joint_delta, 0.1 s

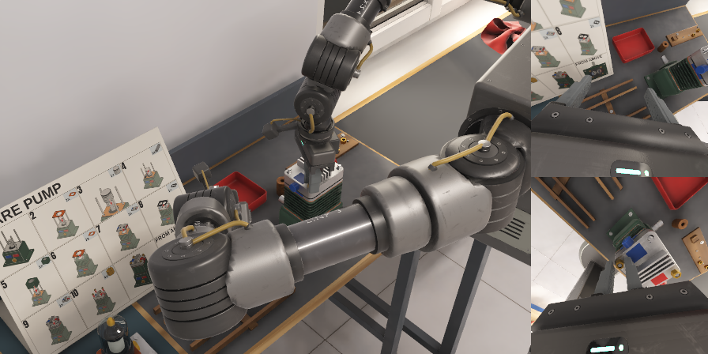R joints 105 -18 -119 90 -57 14 -33, 427 92 212, 0 0 -100, 79 -62 0, 19. L joints 85 64 -114 118 -22 -16 -94, 519 280 196, 48 -46 -75, -69 -72 0, 94. Torso joints 851. Camera -101 934 1128, 45 -59 -67, -79 -61 0

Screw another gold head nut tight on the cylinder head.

R500501501501499499217500 L501500500500499500501500
